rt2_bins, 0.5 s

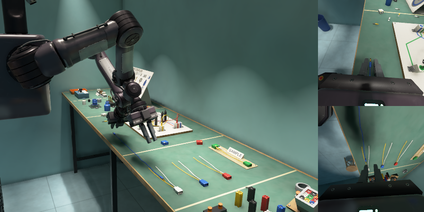R 486 -182 123, 17 -52 -84, 98 6 16, 16. L 485 234 51, 3 71 -71, 100 -4 0, 16. Base. Camera 6 -1085 526, 48 84 -25, 87 -49 2

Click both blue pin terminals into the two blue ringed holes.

0 128 128 128 128 128 128 219 128 128 111 128 128 130 219 128 128 128
